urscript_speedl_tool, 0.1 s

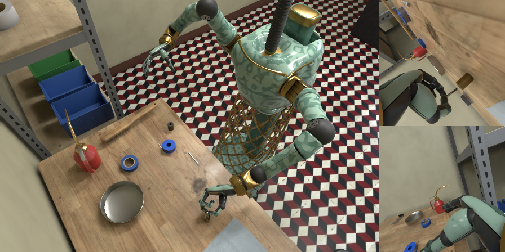R -112 679 737, 22 39 -89, -96 -9 -28, 81, tips 13 -10 103, 18 89 104, 3 90 105. L 48 800 238, -46 26 -85, 86 -11 -50, 0, tips 15 -31 90, 17 -43 92, 6 -36 57. Camera 865, 0 82 58, 100 0 0

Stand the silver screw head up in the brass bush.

speedl(in_tool([0.000, 0.000, 0.000, 0.00, 0.00, 0.00]), a=5) # right
rq_move(0) # right
set_thumb([0.000, 0.000, 0.000]) # right
set_index([0.000, 0.000, 0.000]) # right
set_middle([0.000, 0.000, 0.000]) # right
speedl(in_tool([0.011, -0.001, 0.003, 0.07, 0.07, -0.23]), a=5) # left
rq_move(255) # left
set_thumb([0.000, 0.000, 0.000]) # left
set_index([0.000, 0.000, 0.000]) # left
set_middle([0.000, 0.000, 0.000]) # left
